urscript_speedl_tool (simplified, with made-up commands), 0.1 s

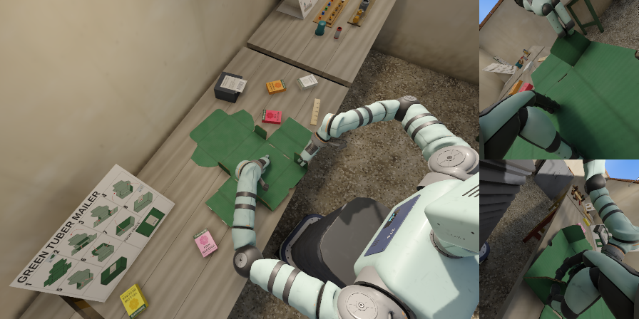R 227 874 369, -7 99 7, -74 0 -67, 0, tips 15 30 91, 18 42 91, 5 37 56. L 63 924 353, 0 100 2, -56 2 -83, 80, tips 12 5 105, 17 -86 105, 1 -89 105. Base. Camera 937, -4 92 40, 100 4 0

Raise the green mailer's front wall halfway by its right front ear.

right: speedl(in_tool([-0.098, 0.003, -0.021, 0.00, 0.00, 0.00]), a=5)
right: rq_move(255)
right: set_thumb([-0.004, 0.017, -0.002])
right: set_index([0.008, -0.014, -0.002])
right: set_middle([0.000, 0.000, 0.000])
left: speedl(in_tool([0.000, 0.005, 0.005, -0.02, 0.03, 0.01]), a=5)
left: rq_move(13)
left: set_thumb([-0.003, -0.022, 0.003])
left: set_index([0.000, 0.010, -0.003])
left: set_middle([0.017, 0.019, 0.001])
set_base([0.000, 0.000, 0.00])
